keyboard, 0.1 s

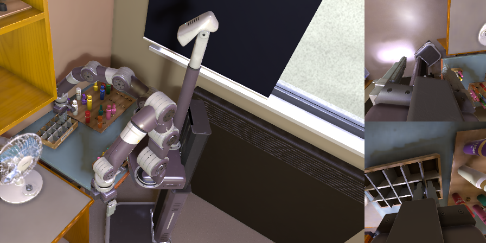R -428 1357 1268, 1 100 0, 37 -1 93, 14. L -80 1071 594, -1 100 -1, -68 0 73, 94. Base. Camera 1426, 15 69 71, 98 -21 0

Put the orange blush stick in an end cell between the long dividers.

R> d13 r13 w2 e6 z2
